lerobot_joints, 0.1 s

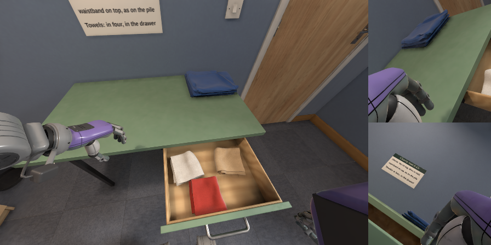R joints -25 -3 53 103 -40 76 67, 146 -358 777, 76 21 -61, 59 16 79, 6, tips 15 36 124, 21 57 126, 4 57 125, -12 58 122. L joints 74 77 -49 141 61 -58 30, 405 176 902, 4 -3 -100, -82 57 -5, 51, tips 15 -14 124, 21 -80 125, 4 -79 125, -13 -80 122. Torso joints 369. Base. Head -9 49. Camera 182 -12 1245, 65 -10 -75, -15 -99 0
{"right_j1.pos": -25.5, "right_j2.pos": -3.2, "right_j3.pos": 53.5, "right_j4.pos": 102.9, "right_j5.pos": -39.9, "right_j6.pos": 75.9, "right_j7.pos": 66.9, "right_grip.pos": 6, "right_thumb_x.pos": 14.9, "right_thumb_y.pos": 36.2, "right_thumb_z.pos": 124.4, "right_index_x.pos": 20.7, "right_index_y.pos": 56.9, "right_index_z.pos": 125.7, "right_middle_x.pos": 4.4, "right_middle_y.pos": 57.3, "right_middle_z.pos": 125.2, "right_ring_x.pos": -12.4, "right_ring_y.pos": 57.8, "right_ring_z.pos": 121.9, "left_j1.pos": 73.7, "left_j2.pos": 76.8, "left_j3.pos": -49.2, "left_j4.pos": 141.4, "left_j5.pos": 60.8, "left_j6.pos": -58.4, "left_j7.pos": 30.3, "left_grip.pos": 53, "left_thumb_x.pos": 14.6, "left_thumb_y.pos": -13.7, "left_thumb_z.pos": 124.3, "left_index_x.pos": 21.1, "left_index_y.pos": -79.6, "left_index_z.pos": 125.2, "left_middle_x.pos": 4.1, "left_middle_y.pos": -79.4, "left_middle_z.pos": 125.1, "left_ring_x.pos": -12.9, "left_ring_y.pos": -80.3, "left_ring_z.pos": 121.9, "t1.pos": 368.9, "forward.pos": 0.0, "left.pos": 0.0, "turn_left.pos": 0.0, "pan.pos": -8.7, "tilt.pos": 48.7}

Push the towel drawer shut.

{"right_j1.pos": -26.8, "right_j2.pos": -3.7, "right_j3.pos": 47.2, "right_j4.pos": 99.2, "right_j5.pos": -36.4, "right_j6.pos": 76.5, "right_j7.pos": 58.1, "right_grip.pos": 6, "right_thumb_x.pos": 14.9, "right_thumb_y.pos": 36.0, "right_thumb_z.pos": 124.5, "right_index_x.pos": 20.7, "right_index_y.pos": 57.5, "right_index_z.pos": 125.6, "right_middle_x.pos": 4.4, "right_middle_y.pos": 57.5, "right_middle_z.pos": 124.9, "right_ring_x.pos": -12.5, "right_ring_y.pos": 57.7, "right_ring_z.pos": 121.9, "left_j1.pos": 73.8, "left_j2.pos": 76.8, "left_j3.pos": -49.2, "left_j4.pos": 141.4, "left_j5.pos": 60.8, "left_j6.pos": -58.4, "left_j7.pos": 30.3, "left_grip.pos": 53, "left_thumb_x.pos": 14.8, "left_thumb_y.pos": -13.7, "left_thumb_z.pos": 124.1, "left_index_x.pos": 20.3, "left_index_y.pos": -79.6, "left_index_z.pos": 124.9, "left_middle_x.pos": 4.0, "left_middle_y.pos": -79.8, "left_middle_z.pos": 124.9, "left_ring_x.pos": -12.8, "left_ring_y.pos": -80.3, "left_ring_z.pos": 121.9, "t1.pos": 369.0, "forward.pos": 0.0, "left.pos": 0.0, "turn_left.pos": 0.0, "pan.pos": -8.7, "tilt.pos": 48.7}
